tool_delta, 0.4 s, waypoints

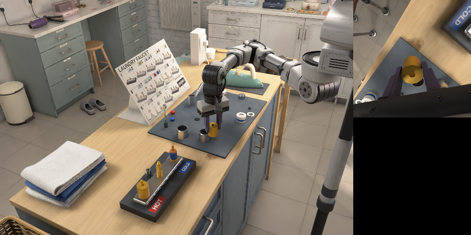R 104 714 1036, 1 100 0, -94 1 -35, 37. Base. Camera 838, -3 54 84, 100 5 0

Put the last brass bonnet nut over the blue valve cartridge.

R522626450500499451490 B500500500
